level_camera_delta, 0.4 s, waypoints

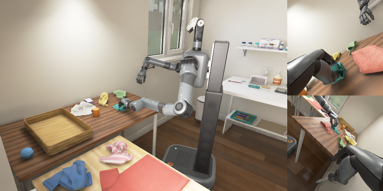R -3 537 1791, 0 100 -1, -56 -1 -83, 40, tips 17 18 124, 26 76 124, 6 75 125, -15 75 121. L -147 609 1313, -37 79 49, 48 61 -62, 6, tips 18 -39 121, 25 -62 124, 6 -63 124, -14 -59 121. Base. Camera 1378, 1 36 93, 100 -2 0

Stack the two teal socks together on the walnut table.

R500500500t500500500i500500500m500500500r500500500 L500500500500500500502t500504502i500502500m500503500r500503500
